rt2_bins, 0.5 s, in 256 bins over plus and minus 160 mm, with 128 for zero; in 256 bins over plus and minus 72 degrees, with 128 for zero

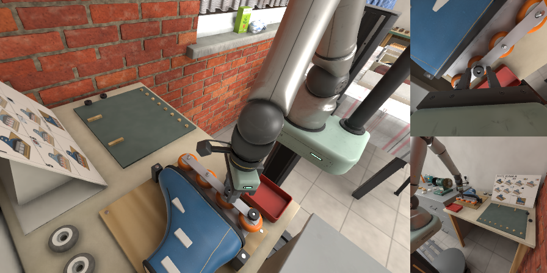R 485 7 97, 0 0 -100, -66 -75 0, 35. Base. Camera 761 102 526, -59 -43 -69, -69 71 14

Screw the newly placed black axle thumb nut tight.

0 128 128 128 128 129 212 175 128 128 128
